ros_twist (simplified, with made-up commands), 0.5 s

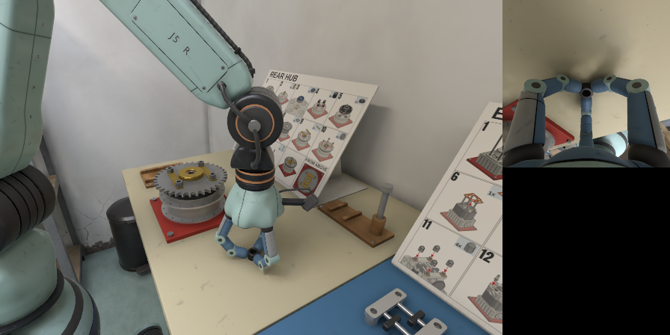R 309 -182 2, 0 0 -100, -89 -45 0, 17, tips 0 -16 133, 14 8 133, -15 9 133. Base. Camera 108 -483 345, 49 76 -42, 84 -54 1

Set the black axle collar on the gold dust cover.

twist: {linear: {x: 0.000, y: 0.000, z: -0.001}, angular: {x: 0.00, y: 0.00, z: 0.00}}
gripper: {position: 0.001}
thumb: {thumb_x: 0.000, thumb_y: 0.001, thumb_z: -0.005}
index: {index_x: -0.005, index_y: -0.003, index_z: -0.008}
middle: {middle_x: 0.005, middle_y: -0.005, middle_z: -0.006}
cmd_vel: {linear: {x: 0.000, y: 0.000}, angular: {z: 0.000}}
